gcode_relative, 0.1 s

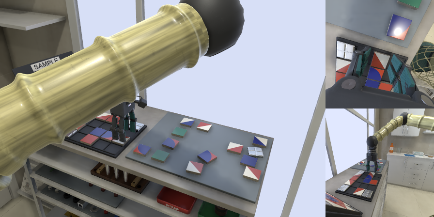R 717 -335 53, 0 1 -100, -95 30 0, 58. Camera -93 -598 630, 86 13 -50, 15 -99 1

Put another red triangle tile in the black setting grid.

G91 G1 X1.3 Y-26.1 Z2.8
